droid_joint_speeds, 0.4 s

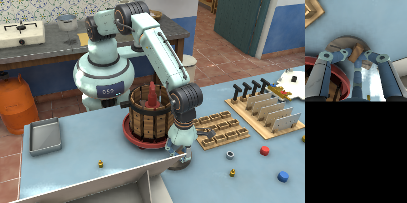R joints -10 55 58 1 60 69, 629 122 35, -2 3 -100, 51 -86 -3, 12, tips 0 -19 146, 6 9 142, -7 9 142. Torso joints 280. Base. Camera 1129 -180 687, -75 29 -59, 36 93 1

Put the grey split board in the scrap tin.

[0.00, -0.07, 0.01, 0.00, 0.05, 0.05, 1.00, 0.000, 0.000, 0.000, 0.005, -0.006, -0.001, -0.003, -0.006, 0.001, 0.000, 0.000, 0.000, 0.000]
